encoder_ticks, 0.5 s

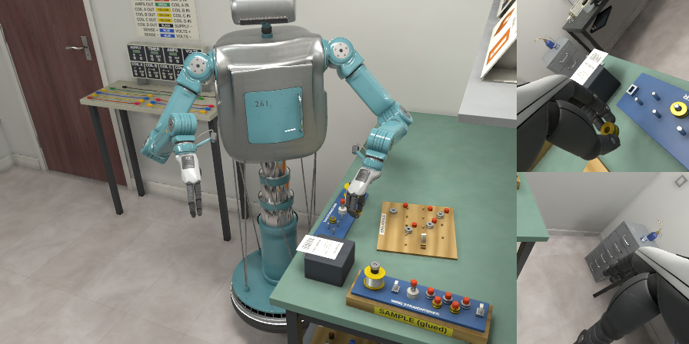R joints 31 35 -13 118 30 -96 26, 492 -283 1021, 0 0 -100, 100 0 0, 96, tips 15 -12 123, 21 106 124, 4 106 125. L joints 31 37 -32 102 53 -68 -13, 486 190 911, 0 0 -100, -69 72 0, 15, tips 15 -32 124, 24 -61 126, 6 -62 125. Torso joints 370. Base. Camera 1696 -190 1778, -87 6 -49, 12 99 -7
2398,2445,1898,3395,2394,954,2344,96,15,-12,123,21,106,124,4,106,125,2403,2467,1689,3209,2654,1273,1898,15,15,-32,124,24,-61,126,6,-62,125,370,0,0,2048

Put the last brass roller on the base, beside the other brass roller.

2398,2445,1898,3395,2394,954,2344,96,15,-12,123,21,106,124,4,106,125,2418,2394,1600,3209,2656,1266,1822,0,17,-42,121,23,-56,124,6,-58,124,370,0,0,2048
